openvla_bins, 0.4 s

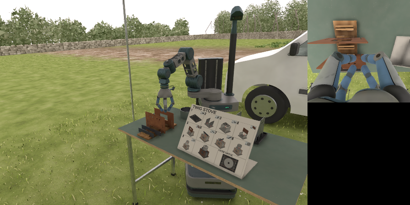R 84 48 1453, 5 95 32, -1 32 -95, 27, tips 0 -23 157, 23 0 157, 0 23 157, -23 0 158. Base. Camera 1479, -5 -95 -32

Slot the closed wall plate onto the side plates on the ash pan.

74 133 142 129 126 128 43 128 128 128 128 128 128 128 128 128 128 128 128 128 128 128
